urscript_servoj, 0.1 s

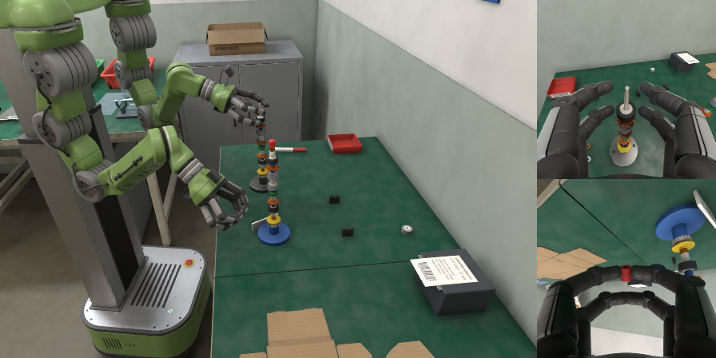R joints 17 -24 33 120 151 97 61, 501 -327 125, 71 -22 -67, 30 95 0, 7, tips 18 -12 130, 18 12 130, -18 5 129, -18 -5 130. L joints -42 -28 54 109 118 90 -90, 513 2 260, 93 -7 -37, -7 -100 0, 33, tips 19 24 147, 18 -25 147, -18 -25 147, -18 25 147. Torso joints 640. Base. Camera 650 -981 678, -10 83 -55, 99 11 -2
servoj([0.2984, -0.4180, 0.5692, 2.0930, 2.6288, 1.6888, 1.0622]) # right
rq_move(241) # right
set_thumb([0.018, -0.012, 0.130]) # right
set_index([0.018, 0.012, 0.130]) # right
set_middle([-0.018, 0.005, 0.129]) # right
set_ring([-0.018, -0.005, 0.130]) # right
servoj([-0.7292, -0.4870, 0.9416, 1.9060, 2.0540, 1.5665, -1.5731]) # left
rq_move(189) # left
set_thumb([0.019, 0.024, 0.147]) # left
set_index([0.018, -0.025, 0.147]) # left
set_middle([-0.018, -0.025, 0.147]) # left
set_ring([-0.018, 0.025, 0.147]) # left
set_torso([0.640])
set_base([0.000, 0.000, 0.0000])

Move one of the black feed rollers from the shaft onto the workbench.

rq_move(255) # right
set_thumb([0.018, 0.004, 0.119]) # right
set_index([0.018, -0.013, 0.110]) # right
set_middle([-0.018, -0.019, 0.110]) # right
set_ring([-0.018, 0.019, 0.111]) # right
rq_move(205) # left
set_thumb([0.019, 0.020, 0.147]) # left
set_index([0.018, -0.020, 0.147]) # left
set_middle([-0.018, -0.020, 0.147]) # left
set_ring([-0.018, 0.020, 0.147]) # left
